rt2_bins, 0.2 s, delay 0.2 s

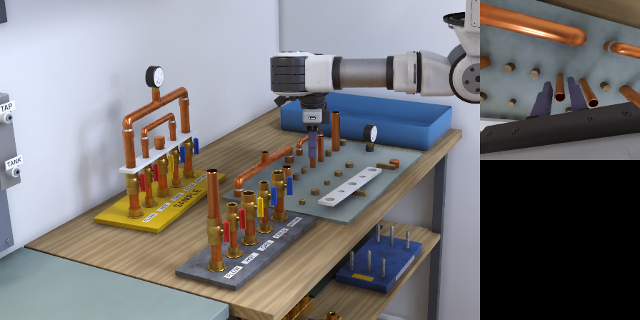R 704 -229 55, 0 0 -100, 43 -90 0, 27. Base. Camera -157 1541 756, 49 -80 -34, -86 -51 -4

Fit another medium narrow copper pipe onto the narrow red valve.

0 128 128 129 128 128 128 254 128 128 128
